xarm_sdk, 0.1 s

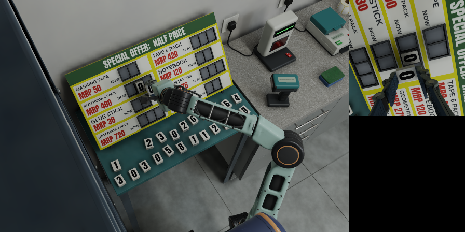R 638 147 202, 70 13 -71, 69 13 71, 41. Base. Camera -84 331 1334, 45 -17 -87, -33 -94 2
arm.set_servo_cartesian([638.1, 147.3, 201.5, 134.9, -0.2, 100.5])
arm.set_gripper_position(250)
base.move(0.0, 0.0, 0.0)

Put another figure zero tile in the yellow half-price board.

arm.set_servo_cartesian([659.7, 139.9, 200.5, 130.4, -0.1, 100.5])
arm.set_gripper_position(196)
base.move(0.0, -0.2, 0.0)
